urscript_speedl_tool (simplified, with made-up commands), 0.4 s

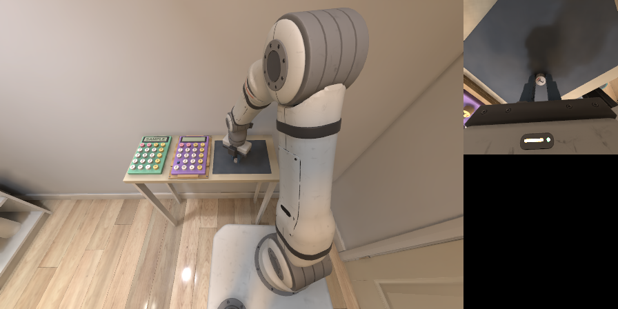R 21 606 448, 0 100 1, 85 1 -52, 20. Camera 628, 0 79 62, 100 0 0

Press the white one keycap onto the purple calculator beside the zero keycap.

speedl(in_tool([0.000, 0.000, -0.001, 0.00, -0.01, 0.01]), a=5)
rq_move(235)
